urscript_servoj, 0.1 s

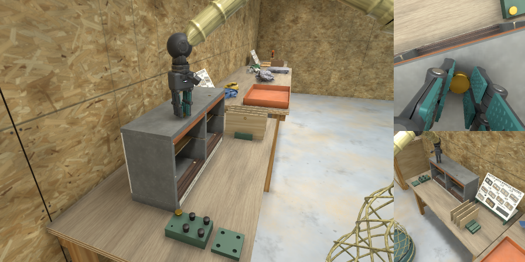R joints 121 11 27 78 144 53 74, 889 -126 350, 0 0 -100, 71 71 0, 23. Torso joints 796. Base. Camera 700 654 632, 15 -90 -42, -99 -16 -1
servoj([2.1166, 0.1916, 0.4680, 1.3582, 2.5112, 0.9314, 1.2959])
rq_move(203)
set_torso([0.796])
set_base([0.000, 0.000, 0.0000])

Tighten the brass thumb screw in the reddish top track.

servoj([2.1404, 0.1274, 0.3742, 1.3563, 2.6422, 0.8984, 1.6827])
rq_move(254)
set_torso([0.797])
